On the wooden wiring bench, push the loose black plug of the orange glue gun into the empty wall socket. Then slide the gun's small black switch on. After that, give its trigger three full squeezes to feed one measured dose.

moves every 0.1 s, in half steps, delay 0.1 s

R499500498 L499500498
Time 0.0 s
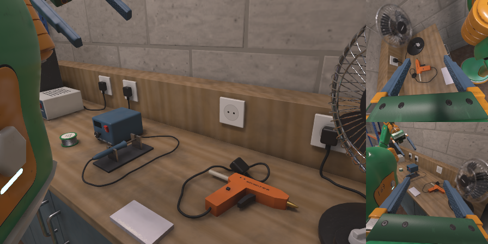C522 R511496264490520597599502510080e496529194 L470504349567563460430536439080e414511356

L515512508493490508500
L541530524481474520500
L558542536472464529500
L564546540469458533500
L564546540471456532500
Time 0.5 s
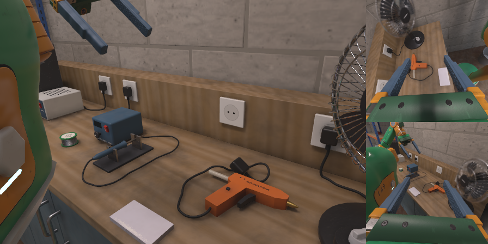C522 R511496264490520597599502510080e496529194 L481512356563568462440511420080e415508358

L562548539471456532500
L556546537472454529500
L553544534474452528500
L552544532476452528500
L551544531476452528500
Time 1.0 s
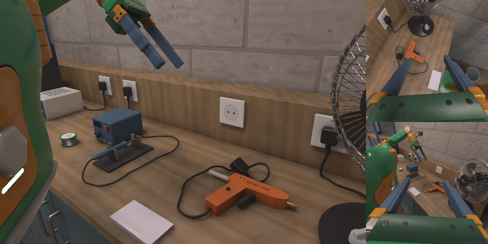C522 R511496264490520597599503510080e496529194 L496524366557575467477476406080e422500363

L548544530476450528500
L545542529478450527500
L545540527478450524500
L542540526478448524500
L539542525478448524500
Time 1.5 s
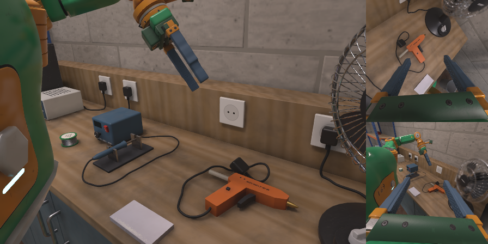C522 R511496264490520597599503510080e496529194 L509536374550583474531455417080e433497369

L538542523478448524500
L537540522480448523500
L535538521482446522500
L529538519484446521500
L529538517484446521500
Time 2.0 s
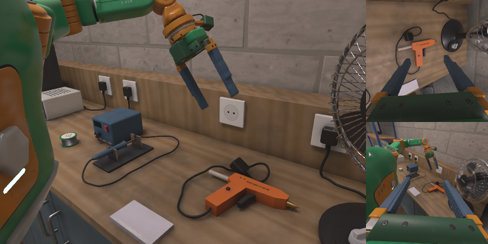C522 R511496264490520597599503510080e496529194 L518547380543588479573453450080e445499373

L528538515486444520500
L526540516486444521500
L523538515487444520500
L521536512487444520500
L519536511488442517500
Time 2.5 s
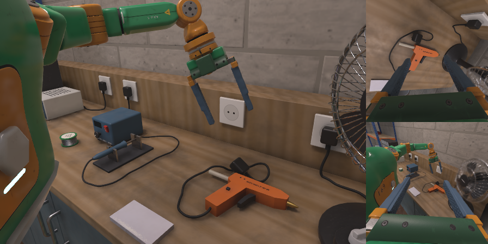C522 R511496264490520597599503510080e496529194 L524556384535592485593464493080e457504373

L518536509488442517500
L515536508490442516500
L512536507492442515500
L512534505492442515500
L509534505493442512500
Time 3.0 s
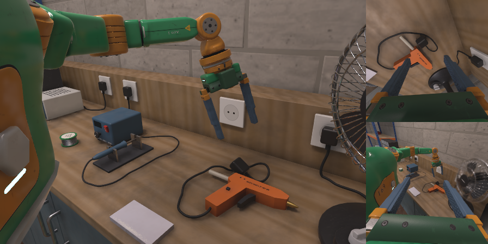C522 R511496264490520597599503510080e496529194 L528566387527596492587479545080e466509372

L508534503493442512500
L505534502493444512500
L504524500496458511500
L500510500500480504500
hold
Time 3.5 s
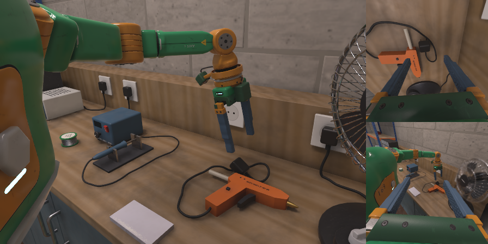C522 R511496264490520597599503510080e496529194 L530573388520598497564490576080e472512370

hold
L499498498500500500500
L499498498
L498504496500500500478
L499528494501502506500
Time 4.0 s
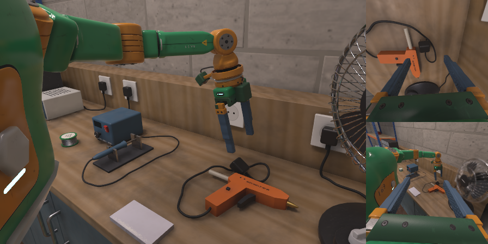C522 R511496264490520597599503510080e496529194 L530574388520598497563490577077e472512370

L499550494501504511475
L502556495502504508500
L503550496502502504500
L501542497
L502534499
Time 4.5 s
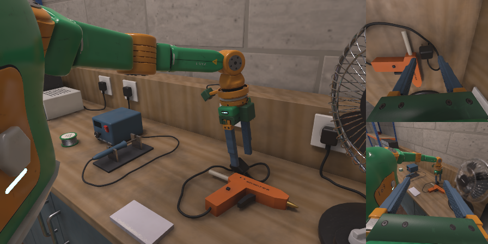C522 R511496264490520597599503510080e496529194 L531588387514599496565494575052e478517366

L500520500
hold
hold
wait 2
L496498497
L496496496
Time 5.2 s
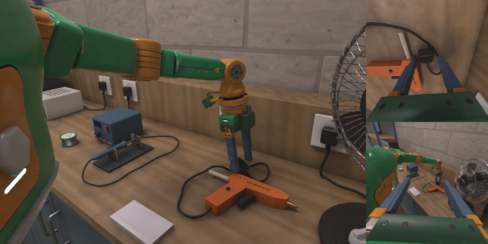C522 R511496264490520597599503510080e496529194 L531589387514599497565493575052e479518365

hold
hold
L498500496500500500487
L499502498
L500504500
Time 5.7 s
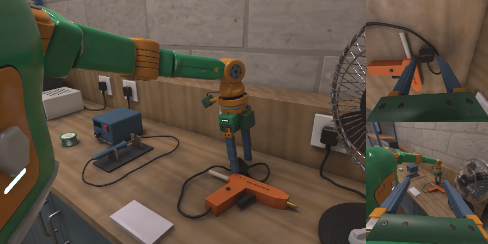C522 R511496264490520597599503510080e496529194 L531589387514599497565493575039e479518365

L500504500
L500504500
L499508498
L499512498
L499512498
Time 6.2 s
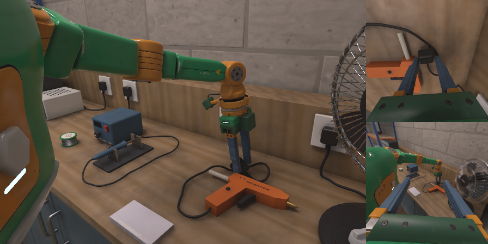C522 R511496264490520597599503510080e496529194 L531591387514599497565493575039e481520363

L499510498
hold
hold
hold
L496500497500500500461
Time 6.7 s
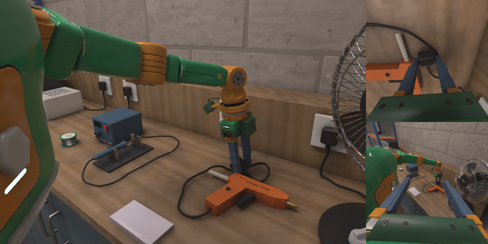C522 R511496264490520597599503510080e496529194 L532593387514599497565493575039e482520362

hold
hold
hold
L499498498
hold
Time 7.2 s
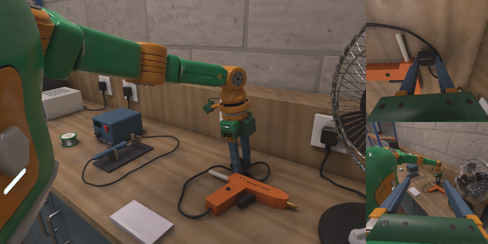C522 R511496264490520597599503510080e496529194 L531593387514599497565494575035e482520362

hold
hold
L496474500
L496450504504502498500
L491450513513520494500
L489464523524538490500
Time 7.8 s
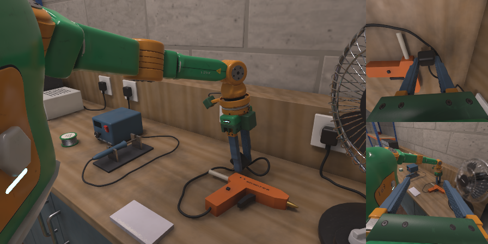C522 R511496264490520597599503510080e496529194 L532587389515599499567491574035e478517366

L487472533532550489500
L488472539537556489500
L486472545542560490500
L488470548547560492500
L488470548549560496500
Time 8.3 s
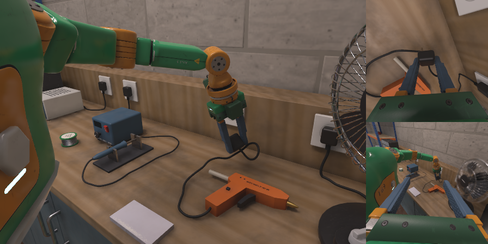C522 R511496264490520597599503510080e496529194 L528578401529593524592466521035e464511372

L485470547551558499500
L485476547555556504500
L485480547557554507500
L487488546555550508500
L486492545555546511500
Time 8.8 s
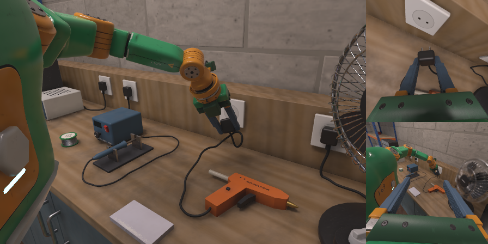C522 R511496264490520597599503510080e496529194 L525573414543577547588477458035e455507373

L487494538552538510500
L489494532546532511500
L493496517529520508500
hold
L497498499
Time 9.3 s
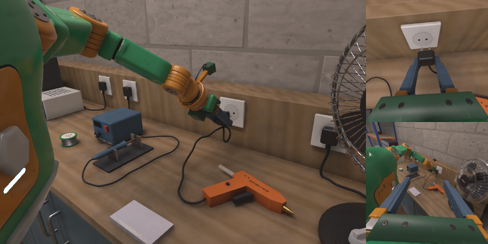C522 R511496264490520597599503510080e496529194 L523572421549565558576501435035e453506373

hold
hold
hold
L497500499
L496500500
hold
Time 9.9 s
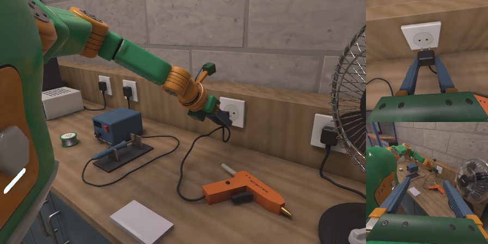C522 R511496264490520597599503510080e496529194 L523572421549565558576501435035e453506373

hold
hold
L503498505502500499500
L506498513
L508498516503498501500
L506498513
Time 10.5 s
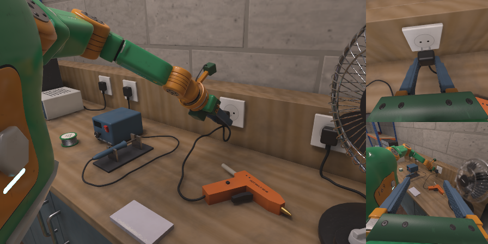C522 R511496264490520597599503510080e496529194 L524572424549564559576501436035e455507373

L504498507503498501500
hold
L498496496502500499500
hold
hold
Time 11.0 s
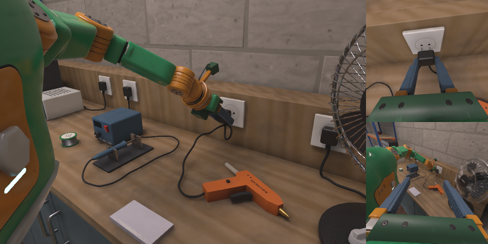C522 R511496264490520597599503510080e496529194 L525572425548564560577502436035e455508373

L498498501
L499498503
L502498504
L504498503
L504498504
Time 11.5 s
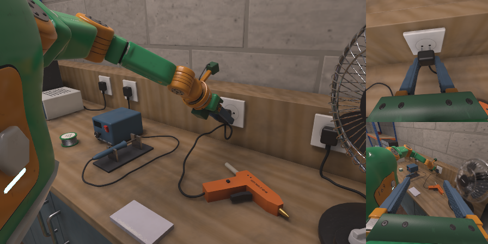C522 R511496264490520597599503510080e496529194 L525572426548564560577502436035e456509373

L505498506
L507498510
L509496509
L505496506
hold
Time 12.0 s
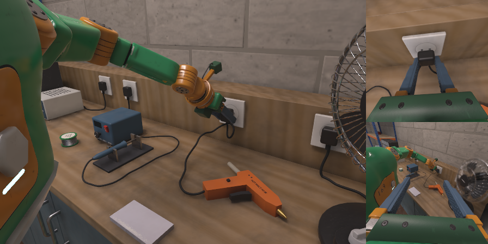C522 R511496264490520597599502510080e496529194 L527572427548565560577502436035e458510373

hold
L508498512
L512500521
L513500522
L512500521
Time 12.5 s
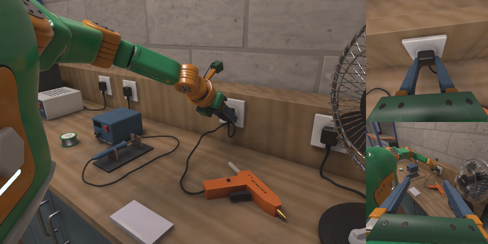C522 R510496263490520598599502510080e496529194 L528572429548565559577502436035e460512372

L515502522504500498500
L517502525
hold
hold
R506502508
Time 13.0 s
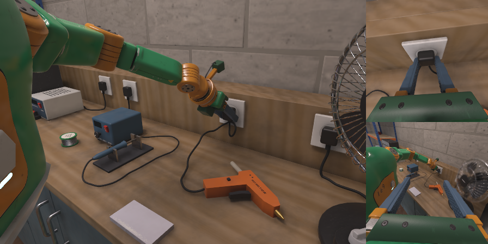C522 R510496263490520597599502510080e496529194 L529572430548565559577502436035e462513372

hold
hold
L512502521
L515502522
hold
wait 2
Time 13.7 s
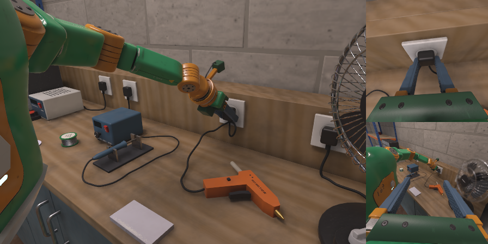C522 R510496263490520597599502510080e496529194 L529572430548565559577502436035e463514372

hold
L507500514
L501500506
L496498502
L495498498
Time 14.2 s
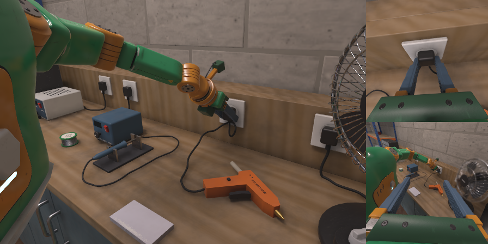C522 R511496264490520597599503510080e496529194 L529572430548564560577502436035e460512373

L494496496
hold
hold
hold
L494496496500500500519
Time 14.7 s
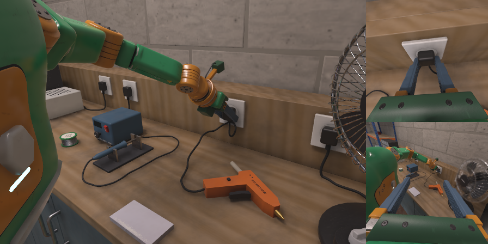C522 R511496264490520597599503510080e496529193 L529572430548564560577502436035e459511373

hold
hold
R499500498
L498498496
L484482481
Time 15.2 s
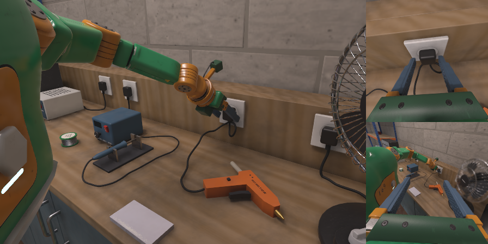C522 R511496264490520597599503510080e496529194 L528572430548564560577502436054e459511373

L468462462
L463454443499504503500
L468460431495510507500
L483474417490522516500
L496488402485530523500
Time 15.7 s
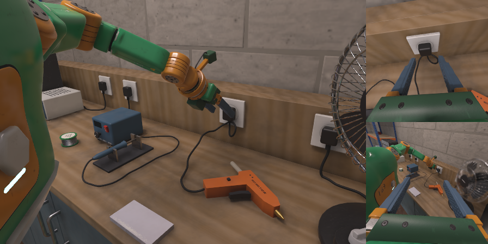C522 R511496264490520597599502510080e496529194 L522563417549567557574503433054e448500373

L503502394482536527500
L503516394482538527500
L501534394483538524500
L501548393481538520500
L501560393481538520500
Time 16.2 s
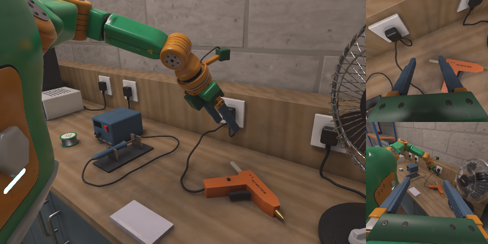C522 R511496264490520597599503510080e496529194 L523567391545584531548506413054e449500373

L500560400482536518500
L499538436487524511500
L497514470
hold
hold
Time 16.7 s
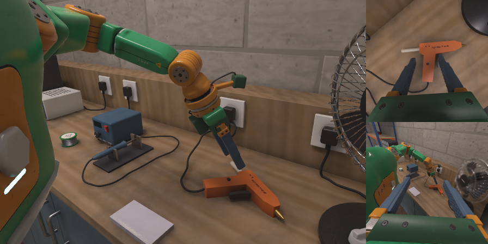C522 R511496264490520597599503510080e496529194 L524577375541590513530500404054e453504373

L495510498500500500460
L492520497500500500460
L489524496500500500460
L489522496500500500474
L488522495
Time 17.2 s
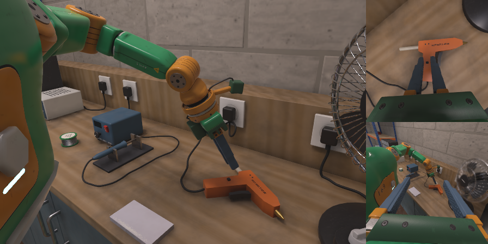C522 R511496264490520597599503510080e496529194 L522581375541591513530500404000e453505373

L489522496
L492522497
L496522497
L499522498
L499520498
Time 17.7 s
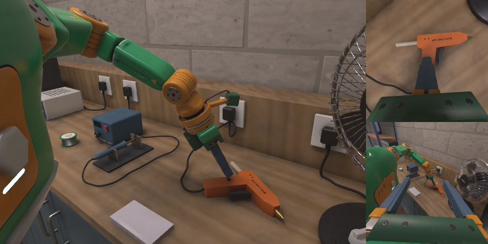C522 R511496264490520597599503510080e496529194 L521587375541590513530500404000e454507373

L500512500
L503508501
L507508501
L510508502
L510508502
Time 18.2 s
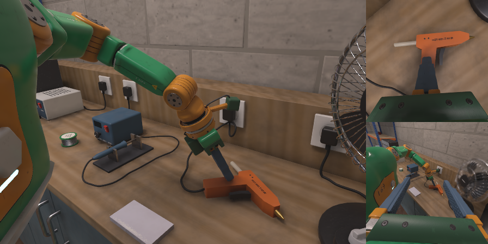C522 R511496264490520597599502510080e496529194 L522588375541590513530501404000e455509373

L510508502
hold
L504508500498500501500
hold
hold
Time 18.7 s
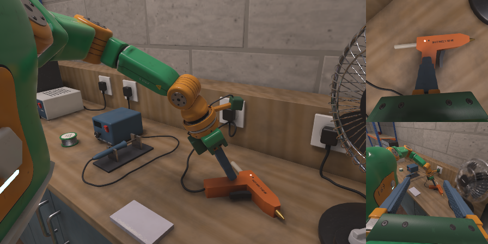C522 R511496264490520597599502510080e496529194 L523588375541590513530501404000e456510373

L501492502
L500476500498502501540
L492468493500508500540
L481470485500514500540
L477472480500518500540
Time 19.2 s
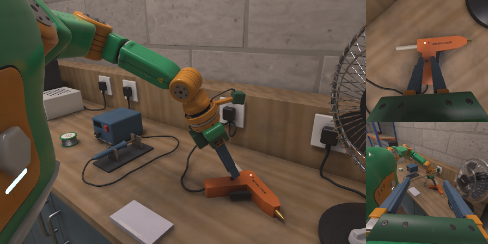C522 R512496264490520597599503510080e496529194 L523584375540591511526500403038e453505373

L479476479498518501530
L487486487498512501500
hold
L499500498
hold
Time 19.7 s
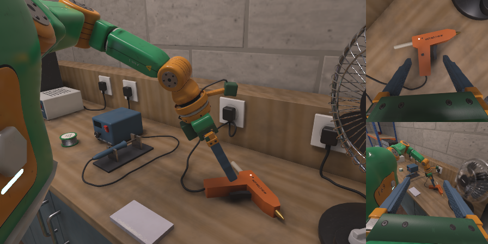C522 R511496264490520597599503510080e496529194 L520580372541591506516499401076e451502373

hold
hold
hold
hold
hold
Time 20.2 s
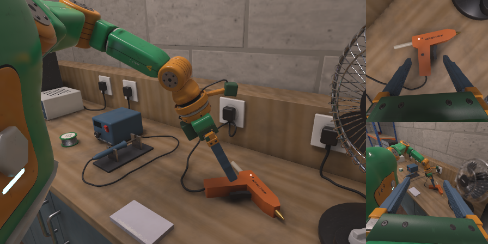C522 R511496264490520597599503510080e496529194 L520580372541591506516499401076e451502373

hold
hold
hold
hold
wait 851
L504524498501502497500
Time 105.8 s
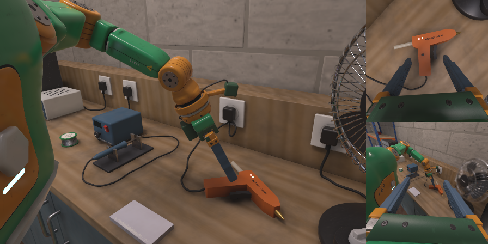C522 R511496264490520597599503510080e496529194 L520580372541591506516499401076e451502373

L508546498
L508550498
L508542498502500499500
L506538499
L506534499
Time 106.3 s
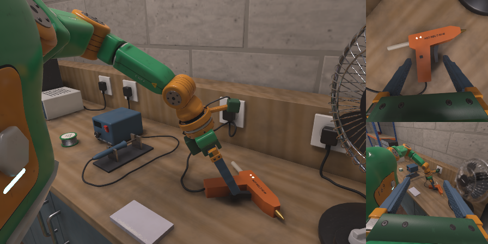C522 R511496264490520597599503510080e496529194 L522591372542591507515500401076e455509373

L504520498
L499506498
hold
hold
hold
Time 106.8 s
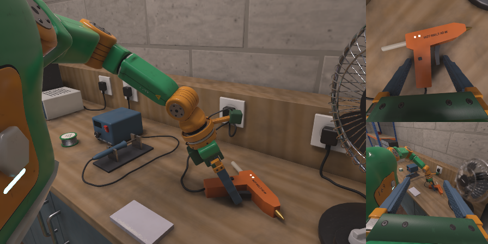C522 R511496264490520597599503510080e496529194 L522594372542591507515500401076e456511373

L499500498
L499500498500500500460
L499500498500500500460
L499498498500500500469
hold
hold
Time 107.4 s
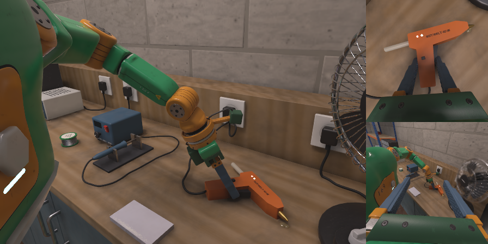C522 R511496264490520597599503510080e496529194 L523594372542591507515500401042e457511373

hold
hold
hold
L497498499499500498519
hold
hold
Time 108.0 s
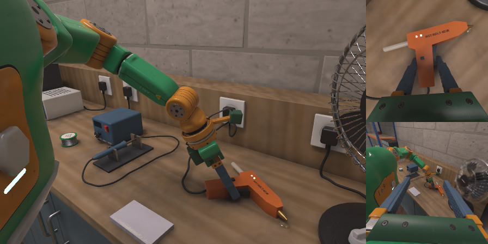C522 R511496264490520597599503510080e496529194 L523594372542590506515500401063e456511373

hold
L498500496500500500473
hold
hold
hold
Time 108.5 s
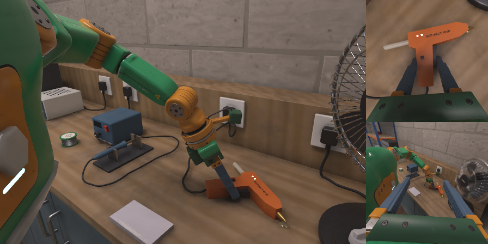C522 R511496264490520597599503510080e496529194 L523594372542590506515500401043e456511373

hold
hold
L497500499500500500520
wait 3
L499498498500500500472
hold
hold
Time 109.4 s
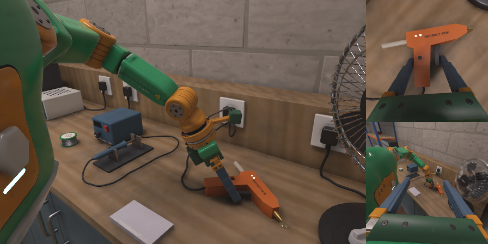C522 R511496264490520597599503510080e496529194 L523594372542590506515500401054e456511373

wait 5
L499498498
hold
hold
L499498498502500499527
hold
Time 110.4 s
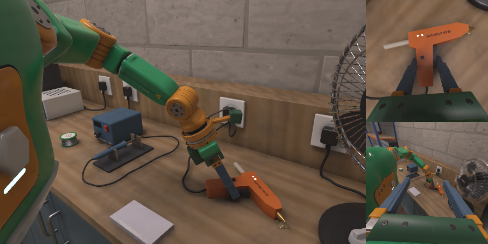C522 R511496264490520597599503510080e496529194 L523594372542590506515500401061e456511373

hold
hold
L495486498
L488458499
L483436497
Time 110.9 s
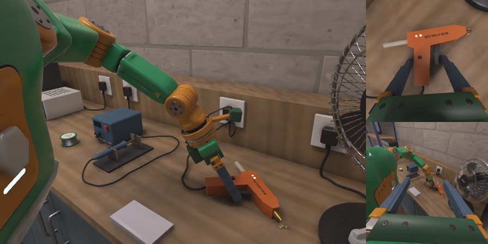C522 R511496264490520597599503510080e496529194 L522590372543590507515500401070e455509373

L475424495
L469416495
L464410495e451442491
L469428495
L482462495
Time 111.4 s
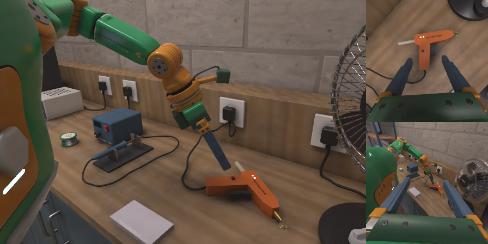C522 R511496264489520597599503510080e496529194 L515569371543590507515501401070e444494372

hold
hold
L499500498
hold
hold
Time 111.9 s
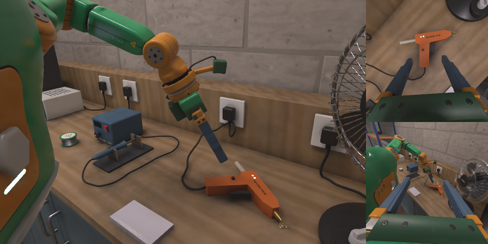C522 R511496264490520597599503510080e496529194 L515568371542590506515500401070e443493372

hold
hold
hold
hold
hold
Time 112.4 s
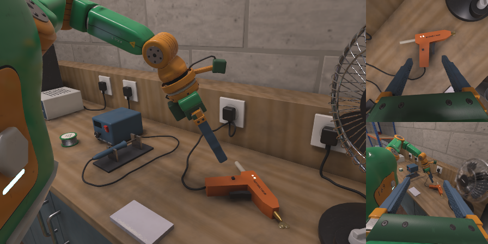C522 R511496264490520597599503510080e496529194 L515568371542590506515500401070e443494372

hold
hold
hold
hold
hold
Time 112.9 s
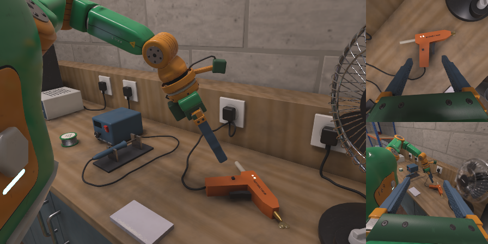C522 R511496264490520597599503510080e496529194 L515568371542590506515500401070e443493372

done
